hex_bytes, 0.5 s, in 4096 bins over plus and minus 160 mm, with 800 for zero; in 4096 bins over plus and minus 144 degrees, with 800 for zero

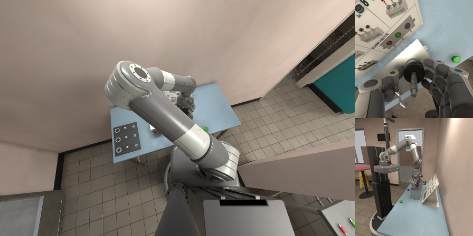R 52 780 460, 0 100 0, 90 0 -43, 50, tips 0 -37 176, 30 32 178, 0 36 178, -30 32 178. Base. Head 0 63. Camera 944, 0 89 45, 100 0 0

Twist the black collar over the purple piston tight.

8037FC804800801985C628008137FF8008087FF800800800800800800800800800800800
